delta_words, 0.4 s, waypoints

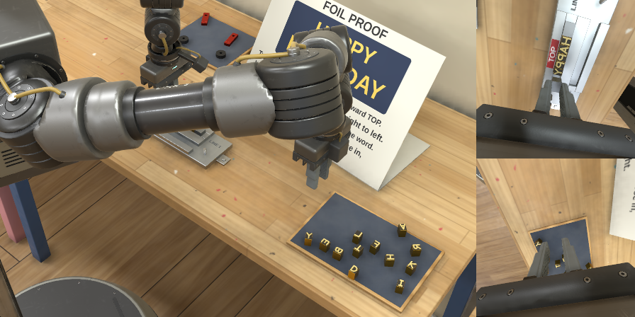R 153 931 877, 0 100 0, 65 0 76, 23. L -146 993 1163, 0 100 1, -63 0 -78, 15. Base. Camera 1055, 0 71 70, 100 -1 0

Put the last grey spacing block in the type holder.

R right 0 close 1 L down 22 close 15 B500500500
